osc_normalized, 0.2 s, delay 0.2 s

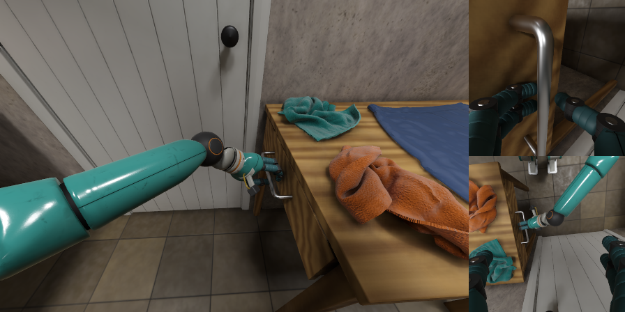R 439 23 1171, 1 0 -100, 0 100 0, 126, tips 0 -75 146, 12 74 147, -12 74 147. L 507 -108 698, 25 -71 -66, -3 67 -74, 18, tips 0 18 145, 12 -17 146, -12 -17 146. Base. Head 0 40. Camera 193 0 1048, 77 0 -64, 0 -100 0

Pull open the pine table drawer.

[0.000, 0.000, 0.000, 0.000, 0.000, 0.000, -1.00, 0.000, 0.000, 0.000, 0.000, 0.000, 0.000, 0.000, 0.000, 0.000, 0.000, 0.000, 0.000, 0.000, 0.000, 0.000, 0.90, 0.000, -0.016, 0.000, 0.000, 0.015, 0.000, 0.000, 0.015, 0.000, 0.000, 0.000, 0.000, 0.000, 0.000]
